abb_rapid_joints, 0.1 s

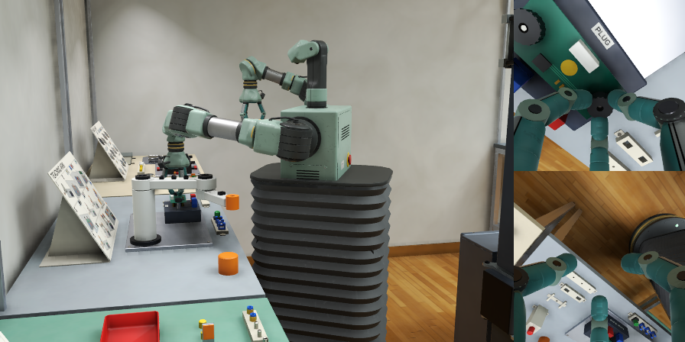R joints 138 68 -117 83 -131 142 4, 422 -519 298, 0 1 -100, -69 72 1, 49, tips 0 -33 147, 28 16 146, -28 16 147. L joints 98 -6 -106 59 -103 95 54, 557 -80 88, 0 0 -100, 94 34 0, 19, tips 0 18 146, 14 -8 146, -15 -9 146. Torso joints 334. Base. Camera -337 1688 522, 31 -93 -18, -95 -31 -1
T_ROB_R: MoveAbsJ [137.8,68.3,-116.9,82.6,-130.7,141.7,3.7], vmax, fine, tool0;
T_ROB_R: g_MoveTo 49.3;
T_ROB_R: Set_thumb [0.0,-32.9,146.7];
T_ROB_R: Set_index [28.1,15.9,146.1];
T_ROB_R: Set_middle [-28.3,16.5,146.9];
T_ROB_L: MoveAbsJ [98.2,-5.5,-106.5,59.3,-102.7,95.0,53.6], vmax, fine, tool0;
T_ROB_L: g_MoveTo 18.7;
T_ROB_L: Set_thumb [0.0,17.9,146.1];
T_ROB_L: Set_index [14.5,-8.2,146.1];
T_ROB_L: Set_middle [-15.3,-8.6,146.1];
Set_torso [333.6];
Set_base [0.0,0.0,0.0];

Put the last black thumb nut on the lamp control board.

T_ROB_R: g_MoveTo 48.8;
T_ROB_R: Set_thumb [0.0,-32.3,146.9];
T_ROB_R: Set_index [28.2,15.9,146.1];
T_ROB_R: Set_middle [-27.7,15.9,146.8];
T_ROB_L: MoveAbsJ [99.0,-6.0,-108.2,59.1,-100.3,93.8,14.4], vmax, fine, tool0;
T_ROB_L: g_MoveTo 3.8;
T_ROB_L: Set_thumb [0.0,7.7,141.4];
T_ROB_L: Set_index [1.8,-0.3,139.1];
T_ROB_L: Set_middle [-2.0,-1.8,139.3];
Set_base [-0.1,0.0,0.0];
